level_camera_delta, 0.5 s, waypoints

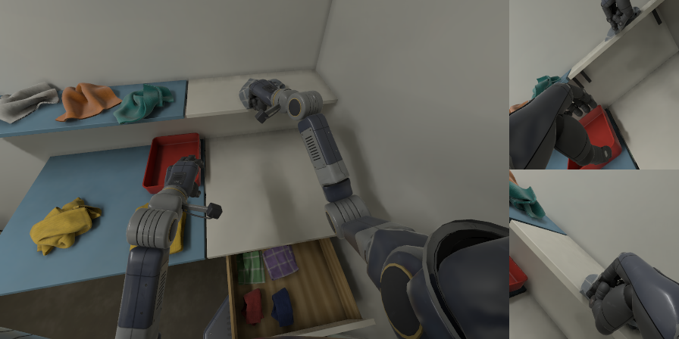R -11 390 584, -33 83 46, -48 -56 67, 0, tips 21 44 80, 17 46 124, 6 43 74, -10 40 66, -22 38 60. L -168 470 329, 0 88 47, 0 47 -88, 66, tips 15 -6 124, 21 -87 126, 4 -87 126, -13 -87 122, -27 -90 109. Base. Head -10 52. Camera 1491, 0 79 61, 100 0 0

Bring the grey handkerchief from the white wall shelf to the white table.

R500483514499500499500t500500500i500501500m500500500r500500500l500501500 L500500501500500500501t500500500i500500500m500500500r500500500l500500500
